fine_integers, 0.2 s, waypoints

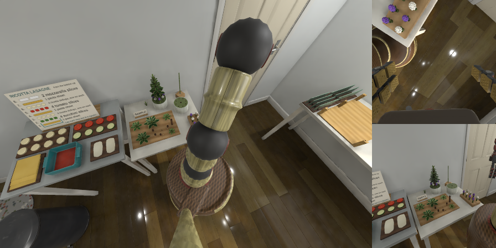R 95 -487 271, 0 0 -100, 0 -100 0, 132. Base. Camera 8 130 959, 27 -43 -86, -84 -54 0
9534,-48721,27054,-31407,0,33,13196,0,0,0

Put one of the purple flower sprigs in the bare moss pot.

9771,-48542,26876,-31393,-1,47,9197,2,5,-1
